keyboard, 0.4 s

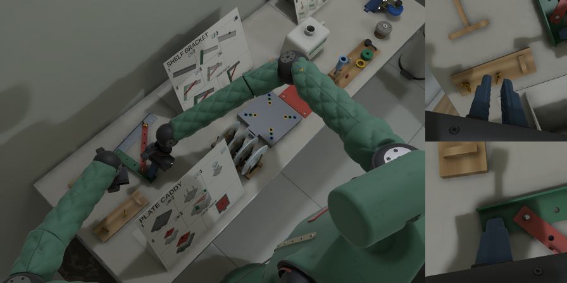R -83 1628 659, -29 88 -37, -79 0 61, 0. L -201 1479 542, -1 100 2, 98 0 22, 14. Base. Camera 1649, 9 89 44, 100 -10 0

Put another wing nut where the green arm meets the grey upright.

L> d25 f56 s40 e4
